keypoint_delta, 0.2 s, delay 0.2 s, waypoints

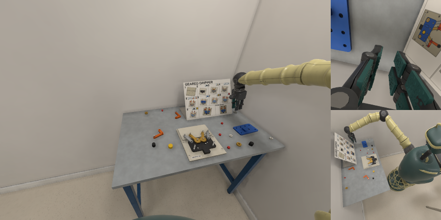R 557 466 723, 26 96 3, -16 1 99, 23. Base. Camera 576, 0 57 82, 100 0 0

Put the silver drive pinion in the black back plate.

R560520555504500515496500505 B500500500
